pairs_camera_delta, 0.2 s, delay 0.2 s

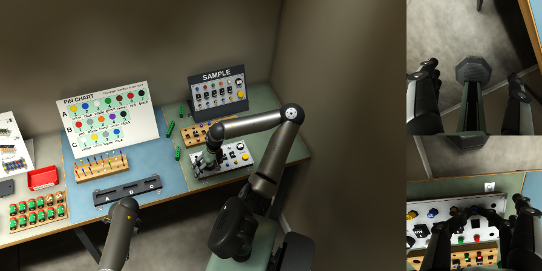R 35 147 1734, -6 61 79, -95 21 -23, 8, tips 0 -13 145, 23 77 145, 0 13 146, -23 77 145. L -289 407 1488, 0 60 80, 38 -74 55, 126, tips 0 76 145, 23 -74 147, 0 -74 147, -23 -74 147. Base. Camera 2385, 0 -59 -80

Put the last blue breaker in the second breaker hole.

R: position x=+0 y=+2 z=+1 grip=-1 thumb thumb_x=+0 thumb_y=+0 thumb_z=+0 index index_x=+0 index_y=+1 index_z=-1 ring ring_x=+0 ring_y=+0 ring_z=+0 | L: position x=+0 y=+0 z=+0 rotation rx=+0.1 ry=+0.0 rz=+0.0 | base forward=+0 left=+0 turn_left=+0.0
